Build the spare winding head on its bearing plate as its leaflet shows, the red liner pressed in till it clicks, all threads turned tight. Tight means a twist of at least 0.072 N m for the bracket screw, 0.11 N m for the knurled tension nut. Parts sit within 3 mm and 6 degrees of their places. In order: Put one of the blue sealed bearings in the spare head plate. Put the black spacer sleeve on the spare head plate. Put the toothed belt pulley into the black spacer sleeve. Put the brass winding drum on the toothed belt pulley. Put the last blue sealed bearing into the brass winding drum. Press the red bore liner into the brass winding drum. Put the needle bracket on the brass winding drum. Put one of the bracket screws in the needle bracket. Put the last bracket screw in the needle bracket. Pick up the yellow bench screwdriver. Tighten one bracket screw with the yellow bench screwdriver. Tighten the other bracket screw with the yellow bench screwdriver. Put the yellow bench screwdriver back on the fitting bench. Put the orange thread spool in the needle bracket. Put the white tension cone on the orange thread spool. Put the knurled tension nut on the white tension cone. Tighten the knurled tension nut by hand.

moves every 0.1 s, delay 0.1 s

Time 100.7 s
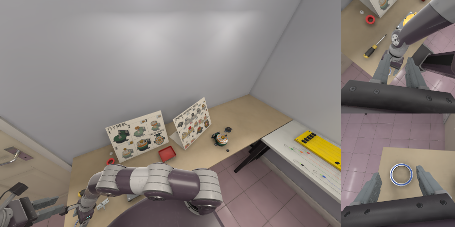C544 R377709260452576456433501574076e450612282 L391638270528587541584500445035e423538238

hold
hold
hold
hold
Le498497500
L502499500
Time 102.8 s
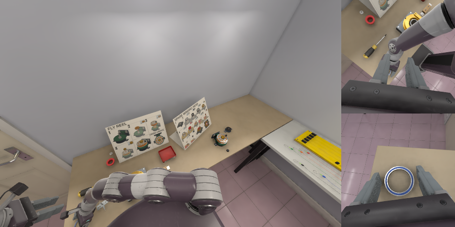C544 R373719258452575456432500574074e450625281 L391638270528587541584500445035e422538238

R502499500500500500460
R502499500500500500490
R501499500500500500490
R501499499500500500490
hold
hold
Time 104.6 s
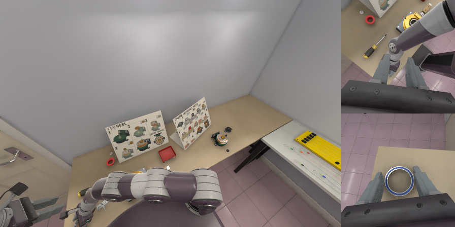C544 R374715258451575456433500574064e449620281 L391638270528587541584500445035e423538238

R521472514500502500500
R531471522500503500500
R538472527500504499500
R541473529500504499500
R542473528500504499500
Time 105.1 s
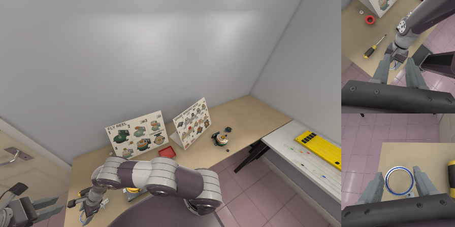C544 R389700269448575459438500578064e455597288 L391638270528587541583499445035e422538238

R542474529500504499500
R542476529500504499500
R543482531500504499500
R545488532500505500500
R546496533500505500500
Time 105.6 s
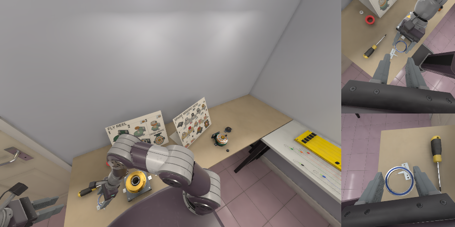C544 R411690285445575464444500583064e467582298 L391638270528587541583499445035e422538238

R546503533500505499500
R546507533500505499500
R545508533500505500500
R544508532500505500500
R541508530501505499500
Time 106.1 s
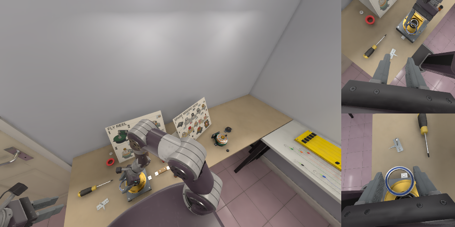C544 R434693301442575468452500588064e479581312 L391638270528587542584500445035e422538238

R529511521
R516513511
R507509504500501500500
hold
hold
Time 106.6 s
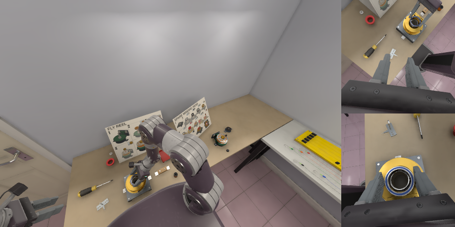C544 R442697307441575471455500589064e483585318 L391638269528587541584500445035e422538238

hold
R500501498
R499503497
hold
R500500499
hold
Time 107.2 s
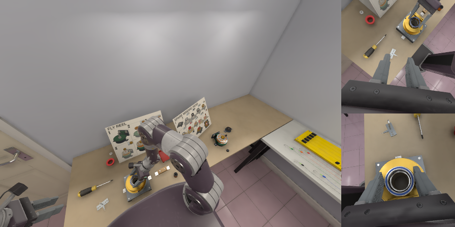C544 R441698307441575471455500589064e482586318 L391638270528587541584500445035e422538238

hold
R502500500
R502501500
R502503500
R501504499
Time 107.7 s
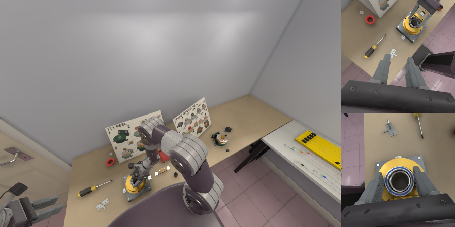C544 R441699307441575471455500589064e482587318 L391638270528587541584500445035e422538238

R501504499
R501503500
R502504499
R502505499
R502499500
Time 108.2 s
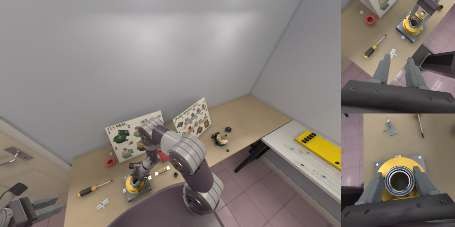C544 R441700307441575470455500589064e481588319 L390638270528587541584500445035e422538238

hold
hold
hold
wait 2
R502499499500500500511
hold
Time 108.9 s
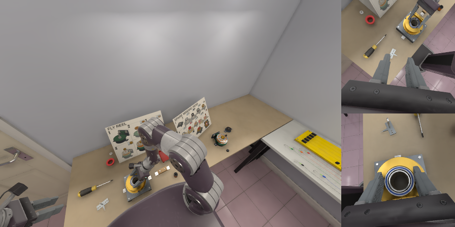C544 R441700307441575471455500589066e482588318 L391638270528587541584500445035e422538238

hold
hold
R502495501 L501503503500500500503
R505486502 L501509510
R516482507 L500518520501500500504
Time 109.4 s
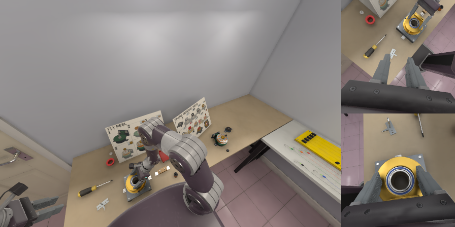C544 R442699307441575471455500589075e483585318 L390639271528587541584499445038e420539239

R532486515 L498527530
R544490523 L498534537501499499504
R550492526 L498536540502499499500
R552493526 L498537540502499500504
R551494525 L498537540502499500500
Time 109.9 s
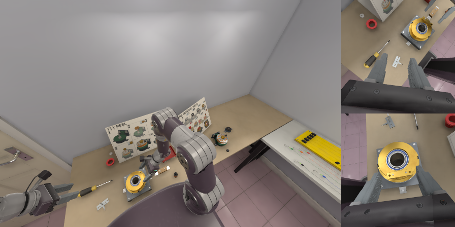C544 R461692316441575471455500590075e501579329 L389655288530585543583498445050e404549251

R543495520 L498536539502499500504
R531497514 L497537539
R519498508 L496537540502499500505
L496537540503499500500
L496537540503499500504
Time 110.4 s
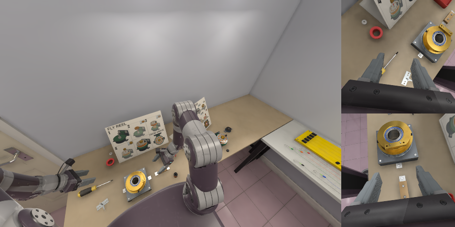C544 R477690324440575471455500589075e513578334 L387675309531584544584498445059e393566268

L496537539
L497537540502499500504
L497536540503499500500
L496536539503499500504
L496535538
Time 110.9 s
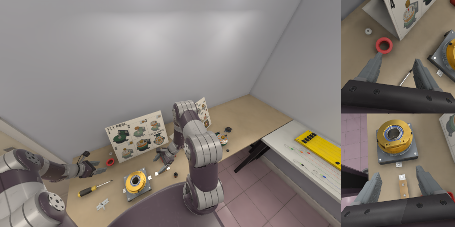C544 R477690324441575471455500589075e513578334 L385695330532582547584498445071e389588283

L497530532502499500500
L498521523
L499511513
R501499499
L500500501
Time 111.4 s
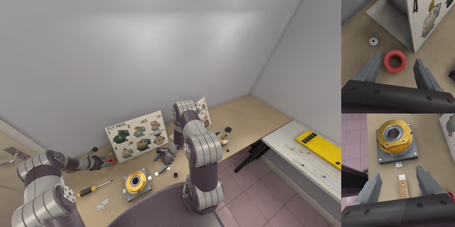C544 R477690324441575470455500589075e513578334 L384707343533581548584499446071e390600289

hold
hold
L500499499
hold
R500500499 L500499498
hold
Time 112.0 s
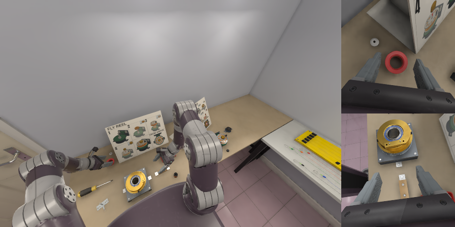C544 R477690324441575470455500589075e513578334 L384707343532581549584499446071e390600289

R500499499 L500500499
hold
hold
L501498499
R500495499e498495501 L501493499e499495501
R500486499e498486501 L501486499e499487501
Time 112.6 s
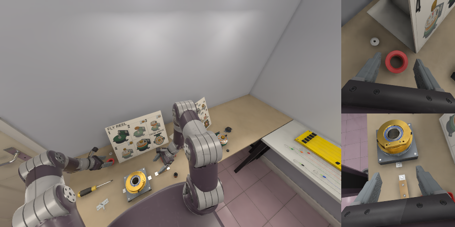C544 R477690324441575470455500589075e513577334 L384707343532581549584499446071e390600289

R501478500e499478501 L500478499e500480501
R501474500e500475501 L500474499e500476500
R501473499e499474500 L501472500e500475500
R501477499e499477500 L501476499e500477501
R501483499e499483501 L501482499e500484501
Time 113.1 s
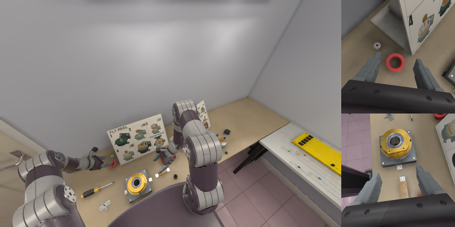C544 R477690324441575471455500589075e513576334 L383707343532581549584500446071e389599289

R501491499e499491501 L501491499
hold
hold
hold
hold
L501505499
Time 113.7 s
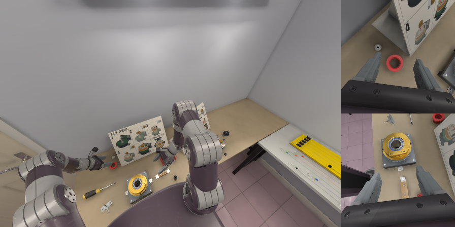C544 R477690324441575470455500589075e513578334 L384707343532581549584499446071e390600289

L501512500
L500520500
L500523500501500501500
L500520499
L501514499
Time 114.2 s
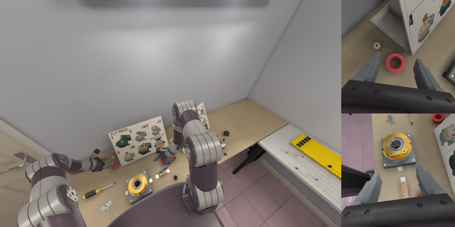C544 R477690324441575470455500589075e513578334 L384716343532581549584500446071e389610290

hold
L501501499
hold
hold
L502505502
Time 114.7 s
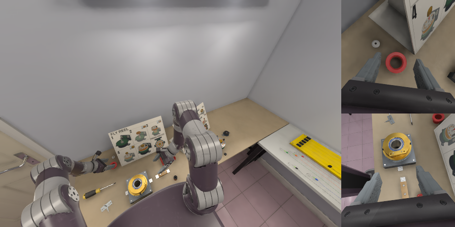C544 R477690324441575470455500589075e513578334 L384719343532581550584500446071e389612290

L503511504
L504516505
L504516505
L503515504
L502511501
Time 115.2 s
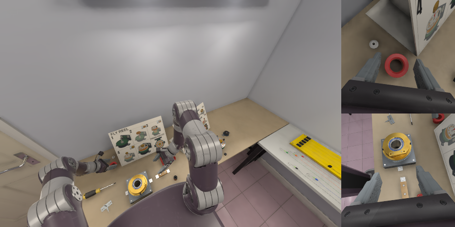C544 R477690324441575470455500589075e513578334 L385726346532581549584500446071e390620291

L501505500
hold
hold
L500499499500500500460
L501499499500500500460
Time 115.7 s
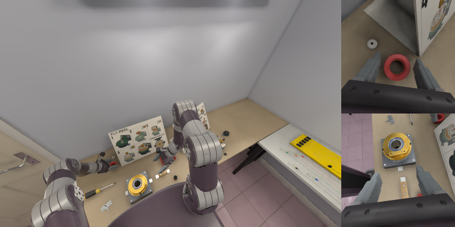C544 R477690324441575470455500589075e513578334 L385728346532581549584500446071e390622291

L501499499500500500460
L501499499500500500490
L500499499500500500490
L500499499500500500490
hold
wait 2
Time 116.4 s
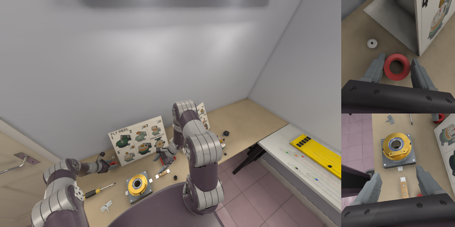C544 R477690324441575470455500589075e513578334 L385728346532581549584500446056e390622291

hold
L501489499
L502478497
L507470488500501500500
L513467478500503500500
L518465468500504499500
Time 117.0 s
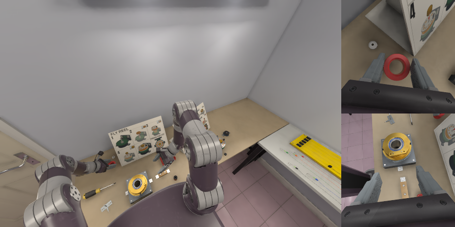C544 R477690324441575470455500589075e513578334 L387718341531581549584501445056e390609290

L522464461500505499500
L524465458500506499500
L527466459499506499500
L534472462499506499500
L543481467499507499500
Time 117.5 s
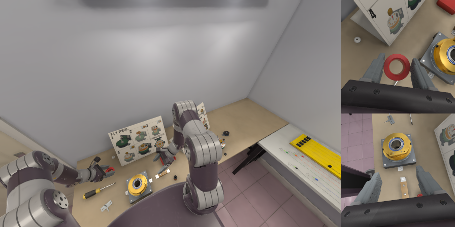C544 R477690324441575470455500589075e513578334 L400701322535581547579501438056e393587282

L552492476500507499500
L556502483500507499500
L558507487500507499500e526505515
L558508489500506499500e529508519
L556508489500506499500
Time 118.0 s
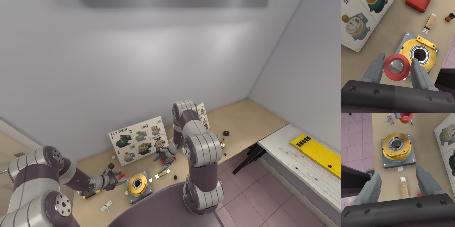C544 R477690324441575470455500589075e513578334 L428701313541581542571501430056e406586286

L551509489500506500500
R500499499 L536511492
L520512495500502499500
L507508498
L501503499
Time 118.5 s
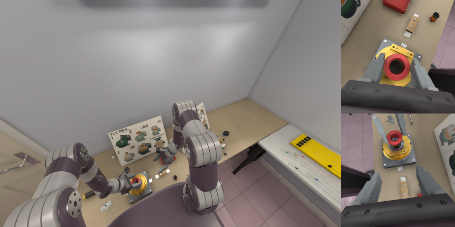C544 R476690324441575470455500589075e512578334 L444707310544581539567500425056e416591292

hold
hold
L501502500
L501505501
L501504501
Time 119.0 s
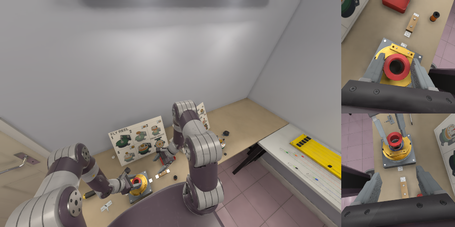C544 R476690324441575470455500589075e512578334 L444708311544581539567500425056e416593292

L500501500
hold
hold
hold
L500501499
L499504499
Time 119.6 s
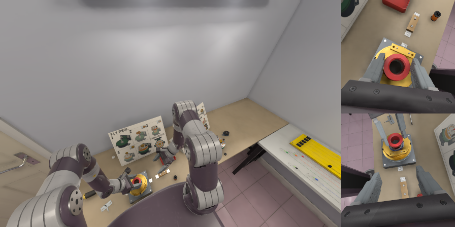C544 R476690324441575470455500589075e513578334 L444709311544581539567500425056e416594293

L499505499
L500505499
L500505500
L499507500
L499506500
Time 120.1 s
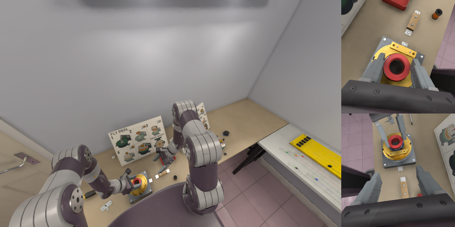C544 R476690324441575470455500589075e512578334 L444712311544581539566499425056e415597293

L499505500
L499505500
L499505500
L499505500
L499505500
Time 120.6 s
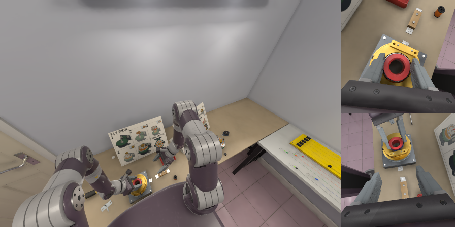C544 R476690325441575470455500589075e512578335 L444715311544581539566500425056e415600294

L499507500
L499509500
L499510500
L499500500500500500500
L499500500499500501500
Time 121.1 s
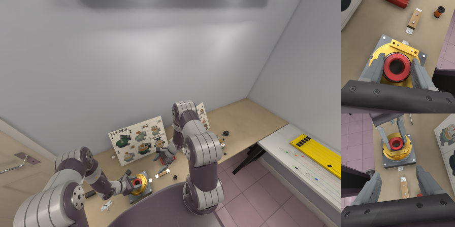C544 R476690325441575470455500589075e512578335 L443715311545580540567500425056e414601294

hold
hold
hold
hold
L500499499500500500500
hold
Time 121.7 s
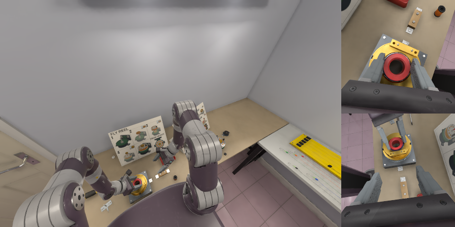C544 R476690325441575470455500589075e512578335 L444715311544581539566500425056e415600294

hold
hold
hold
L500500499500500500514
hold
R500500499
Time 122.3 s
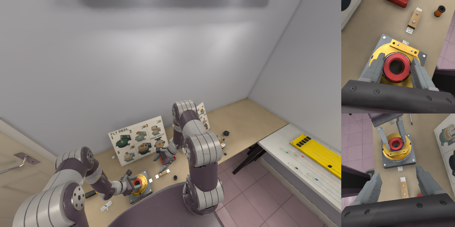C544 R476690324441575470455500589075e512578334 L444715310544581540567500425070e415600293

L500500500
L499496499499501500500
L497488498499503501500
L491483494498509503484
L480485486495519506500
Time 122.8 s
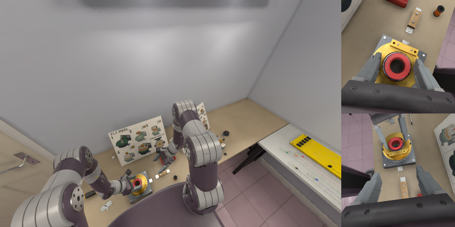C544 R476690324441575470455500589075e513578334 L443712310544582537564500423070e414595292

L470489480494528509471
L463491477494533512500
L460494477495534513489
L460498478497534514500
L460503478499535515494
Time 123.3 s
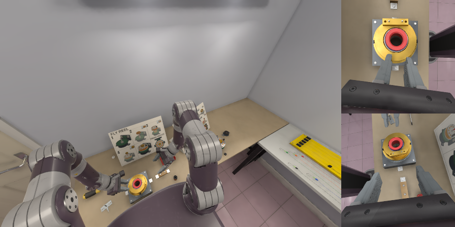C544 R477690324441575470455500589075e513578334 L426707300539592508517501401028e405585291

L460508478500535515500
L460514479501535514500
L460520481503534514500
L460524482505534513500
L462524482507533512500
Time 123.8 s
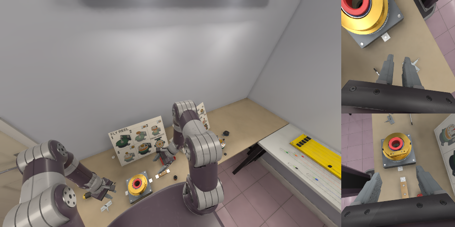C544 R477690324441575470455500589075e513578334 L404714290515599494456501410022e398589288

L468521484507528510500
L478515488505521508500
L487508493503513505500
L495503497
L499501498
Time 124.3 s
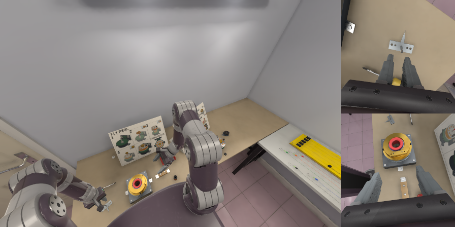C544 R476690324441575470455500589075e513578335 L391722285501600500426501433022e398596278

L501500499500500501500
hold
hold
L505504493
L508509489
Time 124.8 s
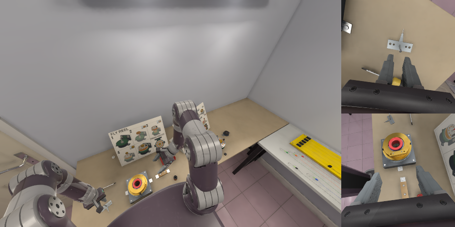C544 R477690324441575470455500589075e513578334 L391722284500600500425500433022e399597277

L507513490
L505515494
L503516497
L501513498
L500507499
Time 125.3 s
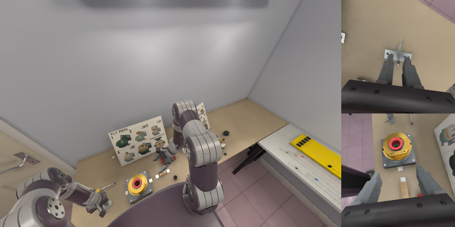C544 R476690324441575470455500589075e513578334 L394730281500600500425500433022e401604275

hold
hold
hold
hold
L501499500500500500478
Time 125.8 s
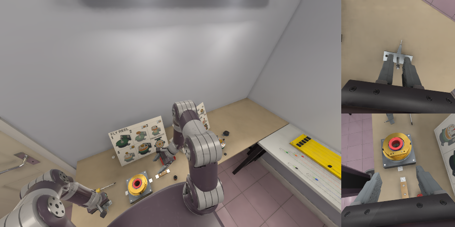C544 R476690324441575470455500589075e513578334 L394731281500600500425500433022e401605274

hold
hold
L500500499
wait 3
R507498503 L501490499
R515496506 L503479500500502500500
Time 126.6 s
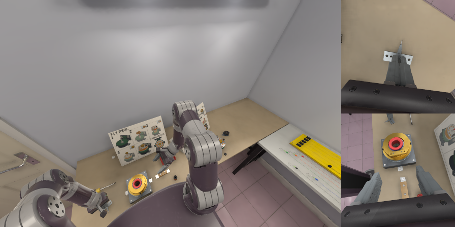C544 R477690324441575470455500589075e514578335 L394731281500600500425500433005e401604274

R525493511 L511471505500509500500
R532492514 L521469510500517500500
R535491517 L530467516500526500500
R533492516 L537466520500533499500
R525494512 L539465522500536499500
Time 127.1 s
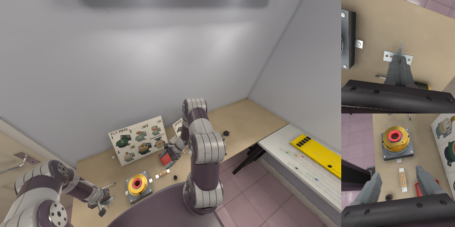C544 R491686331440575471455500590075e527575337 L403716286499600500410499457005e411588280

R516496507 L539466522500536499500
R508498503 L540470522499536499500
L542476523499537499500
L543485525500538499500
L544493527500538499500
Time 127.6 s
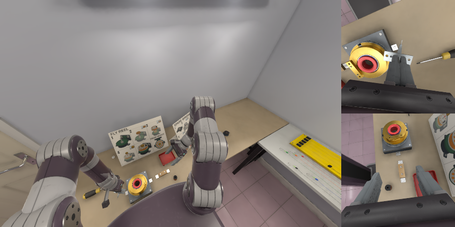C544 R497685334441575470455500589075e530574337 L425701298499600500402499521005e429574293

R500499499 L545500527500538499500
L544505527500537499500
L536505524500531499500
L528503519500523499500
L523502516501520500500
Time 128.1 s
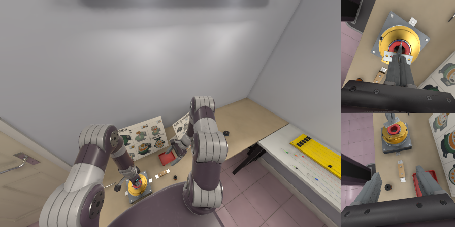C544 R496685334441575470455500589075e530574337 L446703310500600499432500574005e446576302

L520505513501517500500
L515510508501512500500
L509511504500508500500
L504507501
hold
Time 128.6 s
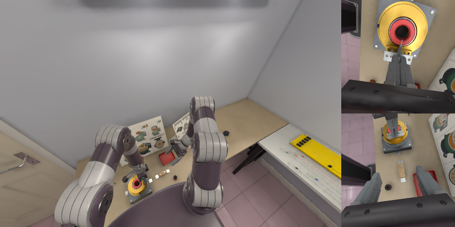C544 R496685334441575470455500589075e530574337 L454707315500600499452500588005e452581304

hold
hold
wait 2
R499499499
hold
R499498498
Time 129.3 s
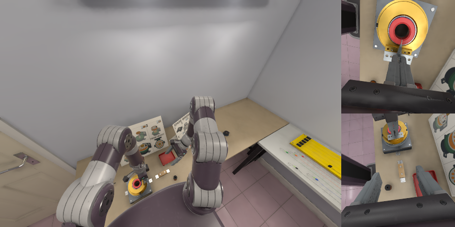C544 R496685334441575470455500589075e530574337 L454707315500600500452500588005e453581304

R499499498
hold
L499500498
L497501497
L495502496
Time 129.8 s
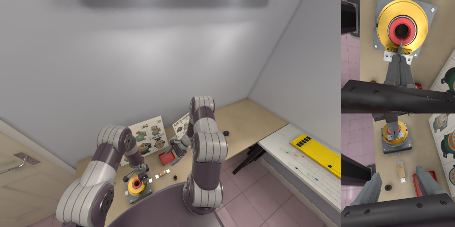C544 R496685334441575470455500589075e530574337 L454708315500600500452500588005e452581304

L495502495
L496502496
hold
hold
hold
L499500498
